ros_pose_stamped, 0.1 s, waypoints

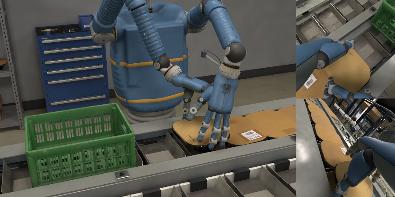R 669 49 124, 31 11 -95, 64 71 29, 154, tips 29 -18 196, 37 162 200, 7 163 200, -22 164 194. L 761 1 172, -62 -14 -78, -78 29 56, 63, tips 113 -139 138, 56 -214 170, 9 -242 166, -39 -227 160. Camera 2084 -662 876, -88 27 -39, 31 95 -3
right_pose: {position: {x: 0.6689, y: 0.0488, z: 0.1239}, orientation: {x: 0.365, y: 0.916, z: 0.108, w: 0.124}}
right_gripper: {position: 0.1536}
right_thumb: {thumb_x: 0.0287, thumb_y: -0.0184, thumb_z: 0.1962}
right_index: {index_x: 0.0370, index_y: 0.1625, index_z: 0.1998}
right_middle: {middle_x: 0.0070, middle_y: 0.1632, middle_z: 0.1995}
right_ring: {ring_x: -0.0220, ring_y: 0.1636, ring_z: 0.1937}
left_pose: {position: {x: 0.7608, y: 0.0012, z: 0.1715}, orientation: {x: 0.579, y: -0.743, z: -0.141, w: 0.304}}
left_gripper: {position: 0.0625}
left_thumb: {thumb_x: 0.1131, thumb_y: -0.1394, thumb_z: 0.1379}
left_index: {index_x: 0.0563, index_y: -0.2138, index_z: 0.1703}
left_middle: {middle_x: 0.0089, middle_y: -0.2419, middle_z: 0.1657}
left_ring: {ring_x: -0.0386, ring_y: -0.2265, ring_z: 0.1600}

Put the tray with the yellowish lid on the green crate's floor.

right_pose: {position: {x: 0.6762, y: 0.0517, z: 0.1276}, orientation: {x: 0.350, y: 0.921, z: 0.109, w: 0.128}}
right_gripper: {position: 0.1401}
right_thumb: {thumb_x: 0.0138, thumb_y: -0.0024, thumb_z: 0.1984}
right_index: {index_x: 0.0371, index_y: 0.1627, index_z: 0.1997}
right_middle: {middle_x: 0.0069, middle_y: 0.1624, middle_z: 0.1996}
right_ring: {ring_x: -0.0221, ring_y: 0.1634, ring_z: 0.1937}
left_pose: {position: {x: 0.7549, y: -0.0009, z: 0.1701}, orientation: {x: 0.569, y: -0.740, z: -0.156, w: 0.323}}
left_gripper: {position: 0.0480}
left_thumb: {thumb_x: 0.1128, thumb_y: -0.1399, thumb_z: 0.1380}
left_index: {index_x: 0.0571, index_y: -0.2185, index_z: 0.1647}
left_middle: {middle_x: 0.0109, middle_y: -0.2289, middle_z: 0.1789}
left_ring: {ring_x: -0.0356, ring_y: -0.2194, ring_z: 0.1681}
